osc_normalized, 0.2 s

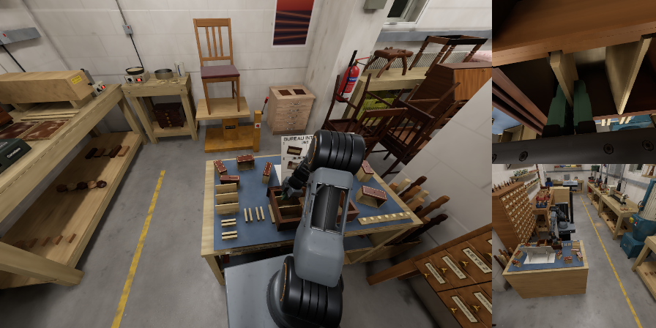R 445 -132 868, 1 28 -96, -100 5 0, 5. Base. Head -11 45. Camera 20 151 1562, 70 -14 -70, -19 -98 0

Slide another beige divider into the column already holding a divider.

[-0.001, 0.001, -0.052, 0.000, 0.000, 0.000, 1.00, 0.000, 0.000, 0.000, 0.000, 0.000]
